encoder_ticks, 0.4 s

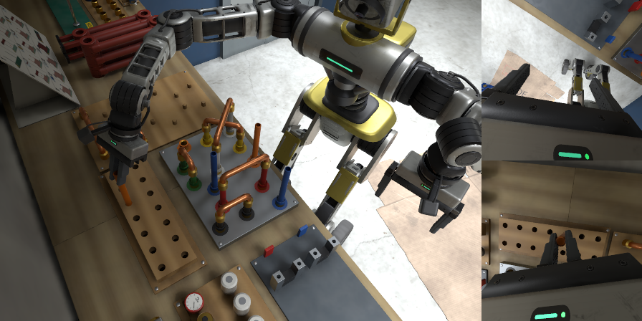R joints 91 35 -84 68 -103 76 30, 640 -230 954, 40 3 -91, 7 -100 0, 14. L joints 111 75 -81 122 -69 111 -129, 320 310 1043, 0 0 -100, 0 -100 0, 110. Torso joints 352. Base. Camera 827 283 1682, -46 -37 -81, -66 75 4
3086,2444,1091,2822,873,2909,2391,14,3306,2904,1125,3435,1259,3312,580,110,352,0,0,2048

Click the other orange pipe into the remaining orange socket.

3142,2462,1112,2851,897,2977,2395,0,3306,2904,1125,3435,1260,3312,581,110,352,0,0,2048
